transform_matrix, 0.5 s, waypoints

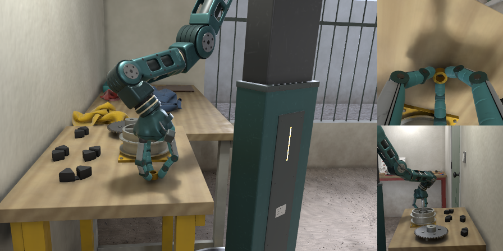R -53 370 19, 0 1 -100, 63 78 1, 20, tips 0 -19 152, 16 9 152, -16 9 152. Base. Camera -690 750 346, 77 -58 -27, -60 -80 3
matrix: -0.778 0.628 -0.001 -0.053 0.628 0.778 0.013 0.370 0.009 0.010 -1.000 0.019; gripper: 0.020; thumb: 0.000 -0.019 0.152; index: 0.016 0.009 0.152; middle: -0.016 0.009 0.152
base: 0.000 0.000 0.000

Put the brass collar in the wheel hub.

matrix: -0.972 0.205 -0.112 -0.050 0.157 0.930 0.332 0.369 0.172 0.306 -0.936 0.053; gripper: 0.005; thumb: 0.000 -0.015 0.151; index: 0.010 0.006 0.150; middle: -0.010 0.006 0.150
